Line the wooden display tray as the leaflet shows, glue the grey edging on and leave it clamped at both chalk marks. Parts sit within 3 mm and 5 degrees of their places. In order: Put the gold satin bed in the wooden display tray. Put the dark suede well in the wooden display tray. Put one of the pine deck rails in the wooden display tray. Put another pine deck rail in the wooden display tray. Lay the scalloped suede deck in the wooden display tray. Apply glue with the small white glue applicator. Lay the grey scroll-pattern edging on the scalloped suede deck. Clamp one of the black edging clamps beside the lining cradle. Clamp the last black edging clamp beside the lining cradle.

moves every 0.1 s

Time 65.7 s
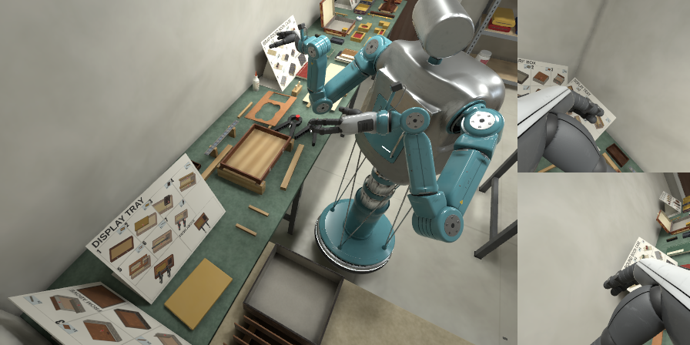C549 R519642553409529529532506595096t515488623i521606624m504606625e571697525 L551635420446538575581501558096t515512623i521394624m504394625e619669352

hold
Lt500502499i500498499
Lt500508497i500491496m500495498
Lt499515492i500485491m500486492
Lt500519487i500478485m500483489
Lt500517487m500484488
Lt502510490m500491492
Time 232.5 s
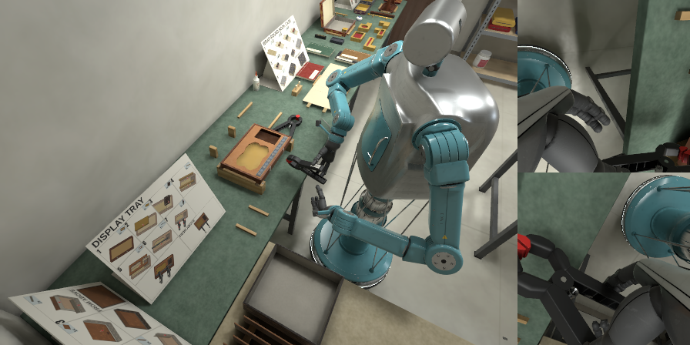C549 R558726446438521424525597507085t515500625i524598626m507602625e594689548 L558731421482500598500400500060t515491624i524416625m507416625e632697343

R484513482495489514500
R482513487495489514500
R481511495495491512500
R483508501496493509500
R489505504498496505500
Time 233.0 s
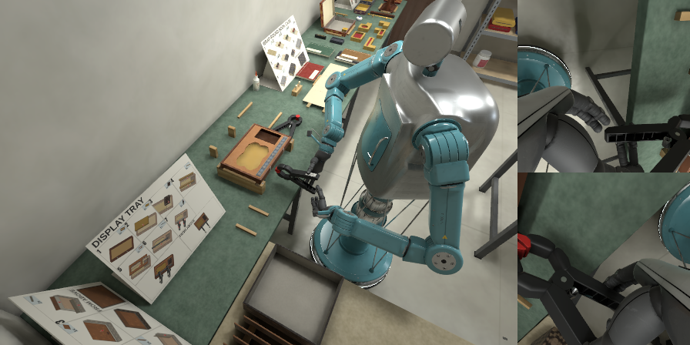C549 R550731439450501413502600500085t515500625i524598626m507602625e593689546 L557732421482500598500400500060t515491624i524416625m507416625e633697343

Rt500540496i499479502
hold
hold
Lt500502500i500497500
Lt500512500i500485498m499492499
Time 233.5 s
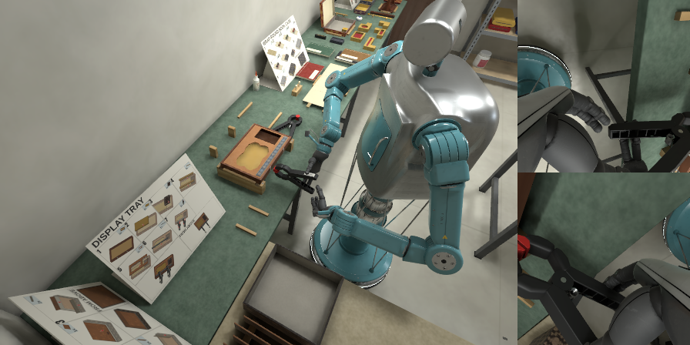C549 R549731440451500413500600500084t514500625i524598626m507602625e592689547 L557732421482500598500400500060t515491624i524416625m507416625e633697343

Lt497527496i499470492m499481497
Lt498536488i498464486m498463488
Lt501533484i498469484m498464485
Lt501521485m498476488
Rt502540497m499476499 Lt501510491m499487492
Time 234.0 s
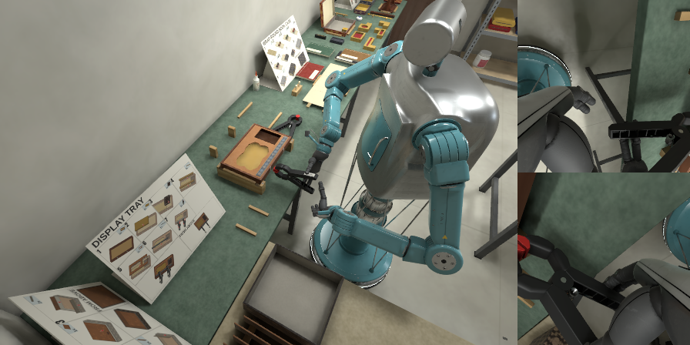C549 R549731440451500413500600500084t514500625i524598626m507602625e592689547 L557732421482500598500400500096t515533611i522373609m504375612e633697343

Lt500504495
hold
L499500504t500495505i500505504m500505504
L499502510501499500500t500496505
L498503515m500506504
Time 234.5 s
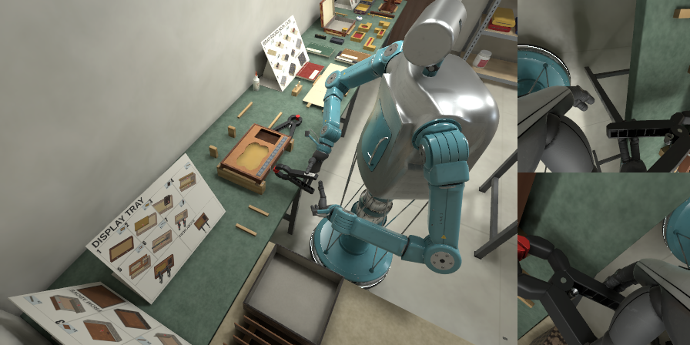C549 R549731440451500413500600500085t514500625i524598626m507602625e592689547 L557732423481500598500400500096t515533610i522374610m504374612e632698345

L498503517500499501500t500497503i500504504m500505504
Rt503540497i498479502 L497501518500499501500t500497502m500503503
L497500517t500496502
L498500514i500502501m500501500
L498500511t501500500i500501500
